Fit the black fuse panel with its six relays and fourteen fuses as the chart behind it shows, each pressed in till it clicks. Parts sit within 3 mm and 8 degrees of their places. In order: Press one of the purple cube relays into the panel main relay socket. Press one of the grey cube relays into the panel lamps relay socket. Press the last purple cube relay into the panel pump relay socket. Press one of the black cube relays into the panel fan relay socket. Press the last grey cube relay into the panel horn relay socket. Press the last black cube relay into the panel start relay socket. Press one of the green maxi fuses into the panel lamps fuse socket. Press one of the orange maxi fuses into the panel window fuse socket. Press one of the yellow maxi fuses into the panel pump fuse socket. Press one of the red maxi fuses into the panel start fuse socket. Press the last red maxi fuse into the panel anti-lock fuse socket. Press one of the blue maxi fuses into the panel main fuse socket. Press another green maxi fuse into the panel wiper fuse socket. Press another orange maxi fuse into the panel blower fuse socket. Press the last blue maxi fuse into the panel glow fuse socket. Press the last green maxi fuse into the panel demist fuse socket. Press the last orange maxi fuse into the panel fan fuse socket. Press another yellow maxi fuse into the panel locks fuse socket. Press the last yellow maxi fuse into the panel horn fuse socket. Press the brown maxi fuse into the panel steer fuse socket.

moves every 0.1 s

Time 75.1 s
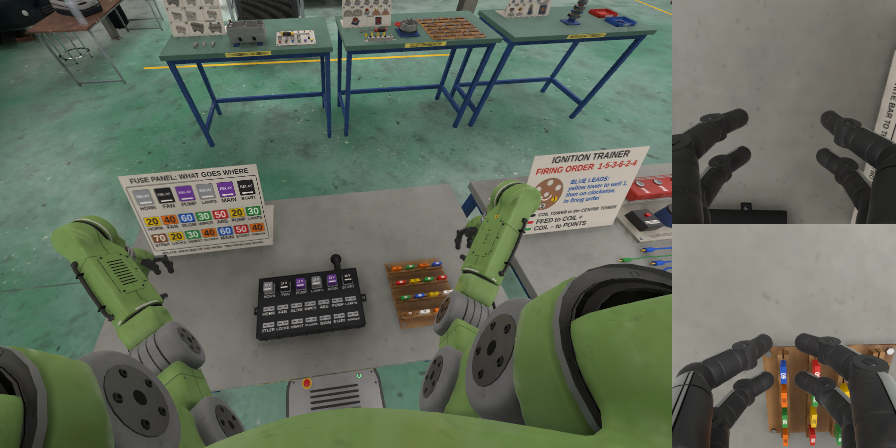C556 R605672341500600500513500401018t519483646i518517647m482517646r482483647e566628277 L375669313500600500487500599059t519538647i518462647m482463647r482538646e430616259 E493556

B493510500
B485520500
B477530500
B471539501
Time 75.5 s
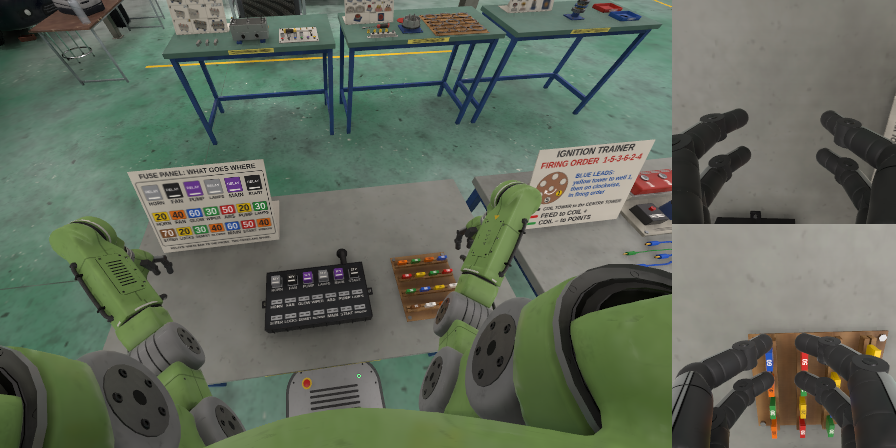C556 R603672339499600500513500401018t519483646i518517647m482517646r482483647e565627276 L374669311499600500487500599059t519538647i518462647m482463647r482538646e429616258 E493556

B466546501
B463550501
B462551501
B462550501
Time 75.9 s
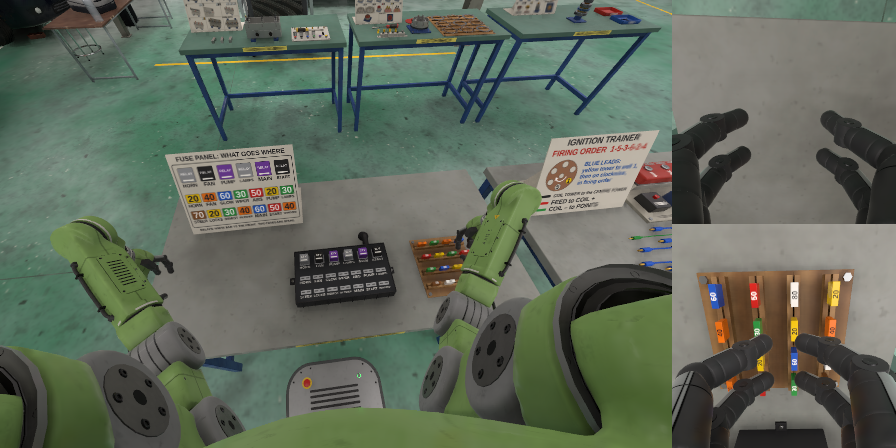C556 R605671341500600500513500401018t519483646i518517647m482517646r482483647e569628280 L375669313500600500487500599059t519538647i518462647m482463647r482538646e433616262 E493556

B464547501
B469541501
B474535501
B480526500
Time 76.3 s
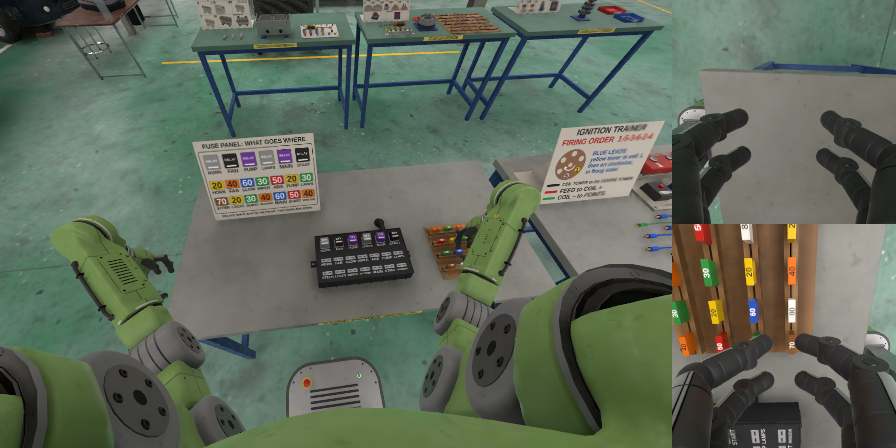C556 R605671342500600500513500401018t519483646i518517647m482517646r482483647e568628280 L376669313500600500487500599059t519538647i518462647m482463647r482538646e432616261 E493556

B488516500
hold
hold
hold
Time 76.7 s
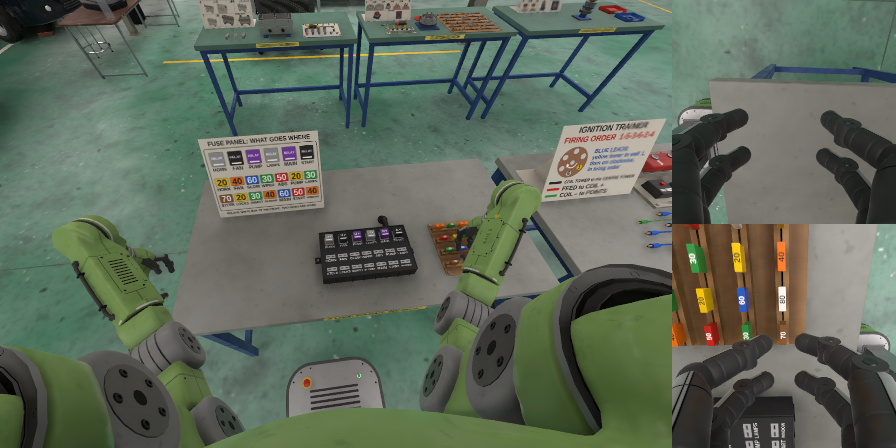C556 R605672341500600500513500401018t519483646i518517647m482517646r482483647e566628277 L376669313500600500487500599059t519538647i518462647m482463647r482538646e430616259 E493556

hold
hold
hold
R497499501500510502500 L498500497
